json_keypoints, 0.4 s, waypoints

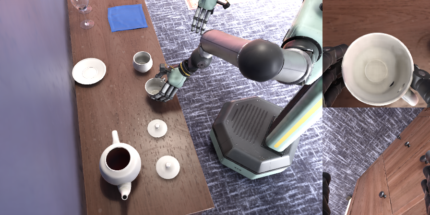R 484 37 910, 0 0 -100, 0 100 0, 126, tips 0 -75 145, 23 74 147, 0 74 147, -23 74 147. L 495 442 848, 55 40 -73, 59 -81 0, 80, tips 0 51 145, 23 -44 147, 0 -47 147, -23 -41 147. Camera 177 951 1697, 26 -44 -86, -86 -51 1
{"right": {"points": [484.2, 37.4, 1029.8, 483.9, -35.8, 909.9, 483.9, 110.3, 909.7], "thumb": [0.0, -75.3, 145.1], "index": [23.0, 73.6, 146.7], "middle": [0.0, 73.6, 146.7], "ring": [-23.0, 73.6, 146.7]}, "left": {"points": [428.3, 393.9, 935.6, 524.0, 401.8, 848.1, 465.4, 482.4, 847.9], "thumb": [0.0, 50.6, 145.0], "index": [23.0, -44.2, 146.6], "middle": [0.0, -46.7, 146.6], "ring": [-23.0, -41.2, 146.5]}}

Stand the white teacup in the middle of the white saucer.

{"right": {"points": [483.9, 37.3, 1029.8, 483.8, -35.8, 909.9, 483.8, 110.3, 909.8]}, "left": {"points": [433.1, 395.0, 954.3, 524.9, 408.1, 867.1, 475.4, 477.4, 866.9], "thumb": [0.0, 42.3, 145.0], "index": [23.0, -41.2, 147.0], "middle": [0.0, -43.0, 146.5], "ring": [-23.0, -38.5, 146.7]}}
